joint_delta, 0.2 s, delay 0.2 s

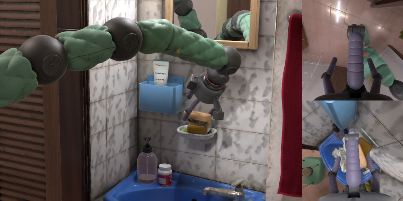R joints 72 44 4 41 40 69 -125, 399 -829 1049, 69 9 -72, 47 -81 35, 87. L joints -34 30 6 84 -17 72 41, 491 -62 1175, 0 0 -100, 0 -100 0, 102. Torso joints 266. Camera -979 -254 1388, 93 -29 -20, -30 -95 1

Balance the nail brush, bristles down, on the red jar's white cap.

R514565465429493554505483
